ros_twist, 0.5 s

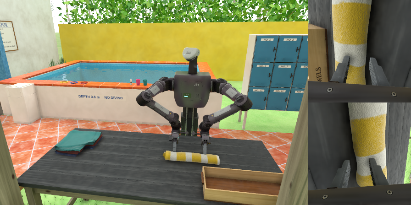R 411 -109 37, 72 0 -69, 69 0 72, 36. L 411 111 37, 73 0 -69, -69 0 -73, 37. Base. Camera 1750 -44 898, -93 -15 -34, -16 99 -1

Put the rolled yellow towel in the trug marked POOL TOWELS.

right_twist: {linear: {x: -0.030, y: 0.001, z: 0.037}, angular: {x: 0.00, y: 0.32, z: 0.00}}
right_gripper: {position: 0.050}
left_twist: {linear: {x: -0.030, y: -0.002, z: 0.036}, angular: {x: 0.00, y: 0.32, z: 0.00}}
left_gripper: {position: 0.050}
cmd_vel: {linear: {x: 0.000, y: 0.000}, angular: {z: 0.000}}
